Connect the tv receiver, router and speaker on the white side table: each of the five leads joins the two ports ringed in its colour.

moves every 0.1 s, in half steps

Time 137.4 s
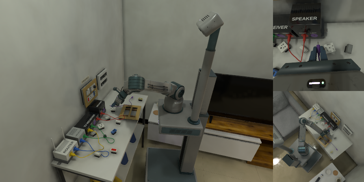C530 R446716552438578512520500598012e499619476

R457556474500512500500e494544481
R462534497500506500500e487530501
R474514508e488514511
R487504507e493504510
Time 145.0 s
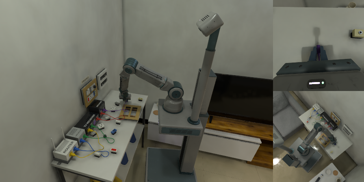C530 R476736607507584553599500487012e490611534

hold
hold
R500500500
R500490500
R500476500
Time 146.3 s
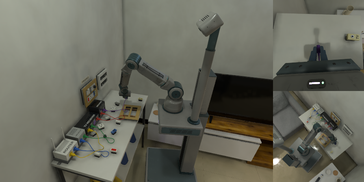C530 R474726606506585553599500490011e496602534

R454434447503474500500e537446469
R447430443503470500500e544444468
R444426443503468500500
R446424441501468499500
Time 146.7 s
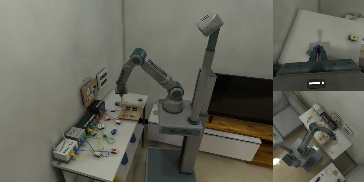C530 R463711594494584554599500511011e504590527

R446424439501468501500
R444426440501466501500
R444428437503466500500
R446434433501466501500
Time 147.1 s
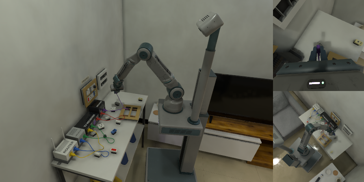C530 R452695581481583553594500535011e515581524

R450454423501464501500
R458478414501464501500
R467510405503464503500
R474532401503466503500e491510446
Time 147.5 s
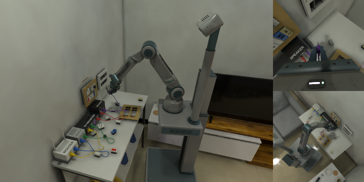C530 R443690563466582547581500558011e520577518

R481546400503468503500e483520431
R485550407501470501500e480530414
R489540426501476501500e486532415
R491528446501482501500e493528428
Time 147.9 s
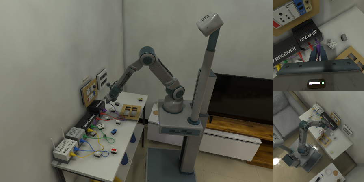C530 R439699543456581539567500574011e516583501

R494526459501486501500e495542406
R497526462500486500500e500564371
R493526449501484501500e510584355
R487534427503478503500
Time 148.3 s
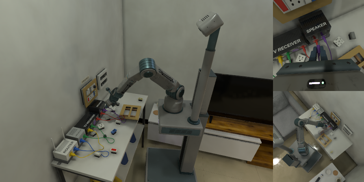C530 R438705534452580534558500581011e517595477

R483544412501470504500
R484550403501468504500
R482556407501468504500e520596416
R476562421501470504500e511600432
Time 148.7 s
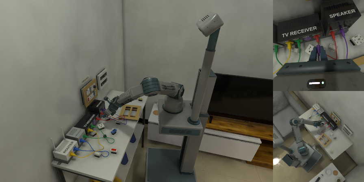C530 R435715514443578524539500592012e521615456

R471560445500474503500e496590457
R467544479501484501500e482562487
R469526502500492500500e476536503
R480512508e481514509
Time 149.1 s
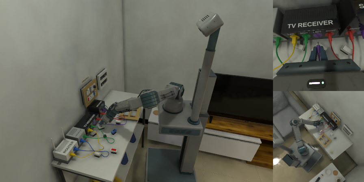C530 R428725508439578516526500597012e518629451

R490502504
R496498501
hold
R499500501
